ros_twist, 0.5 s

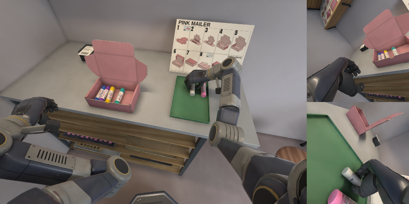R 655 -284 871, 34 -5 -94, 31 95 6, 23, tips 15 25 125, 21 63 127, 4 64 125, -13 66 121, -28 65 109. L 412 309 1022, 37 6 -93, -91 -16 -38, 29, tips 15 -25 124, 21 -69 125, 4 -68 125, -12 -69 122, -27 -71 109. Base. Head -6 50. Camera 110 -8 1416, 64 -6 -77, -10 -100 0

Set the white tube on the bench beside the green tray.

right_twist: {linear: {x: 0.000, y: 0.000, z: 0.000}, angular: {x: 0.00, y: 0.00, z: 0.00}}
right_gripper: {position: 0.006}
right_thumb: {thumb_x: 0.004, thumb_y: 0.038, thumb_z: -0.011}
right_index: {index_x: -0.001, index_y: -0.018, index_z: -0.006}
right_middle: {middle_x: 0.000, middle_y: -0.004, middle_z: -0.003}
right_ring: {ring_x: 0.000, ring_y: -0.016, ring_z: 0.000}
right_little: {little_x: 0.000, little_y: -0.012, little_z: 0.000}
left_twist: {linear: {x: 0.000, y: 0.000, z: 0.000}, angular: {x: 0.00, y: 0.00, z: 0.00}}
left_gripper: {position: 0.029}
left_thumb: {thumb_x: 0.000, thumb_y: 0.000, thumb_z: 0.000}
left_index: {index_x: 0.000, index_y: 0.000, index_z: 0.000}
left_middle: {middle_x: 0.000, middle_y: 0.000, middle_z: 0.000}
left_ring: {ring_x: 0.000, ring_y: 0.000, ring_z: 0.000}
left_little: {little_x: 0.000, little_y: 0.000, little_z: 0.000}
cmd_vel: {linear: {x: 0.000, y: 0.000}, angular: {z: 0.000}}
head: {pan: 0.00, tilt: 0.00}
